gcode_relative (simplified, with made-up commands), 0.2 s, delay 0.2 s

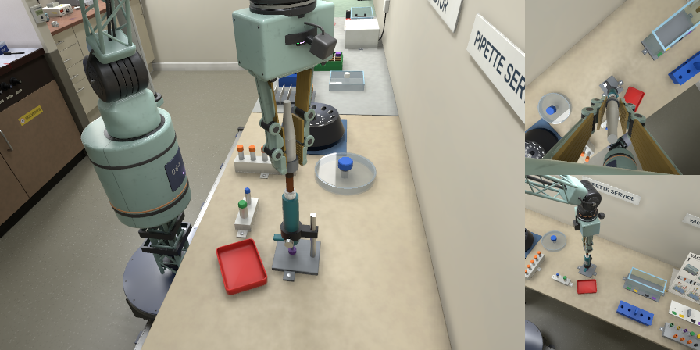R 600 -392 278, 0 0 -100, -72 -69 0, 30. Base. Camera 678 -889 622, -20 77 -61, 98 19 -8

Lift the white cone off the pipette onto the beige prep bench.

G91 G1 X31.4 Y-14.9 Z-1.5 A0.0 B0.0 C0.0 S1.2
